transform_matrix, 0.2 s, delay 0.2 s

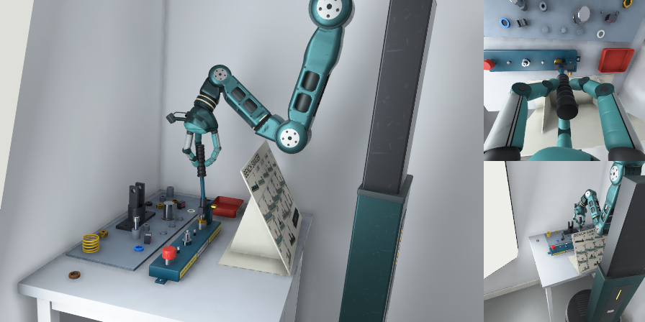R 390 81 234, -2 -9 -100, -32 -94 9, 19, tips 0 -18 151, 15 9 151, -15 9 152. Base. Camera -220 1159 563, 39 -88 -25, -90 -42 8
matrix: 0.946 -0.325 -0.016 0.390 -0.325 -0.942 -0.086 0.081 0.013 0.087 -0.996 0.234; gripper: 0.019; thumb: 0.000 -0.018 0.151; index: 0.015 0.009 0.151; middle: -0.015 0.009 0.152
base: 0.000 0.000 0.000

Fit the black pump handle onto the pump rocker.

matrix: 0.943 -0.329 0.049 0.382 -0.325 -0.943 -0.070 0.079 0.070 0.050 -0.996 0.232; gripper: 0.004; thumb: -0.002 0.005 0.138; index: -0.002 -0.002 0.140; middle: 0.009 -0.016 0.131
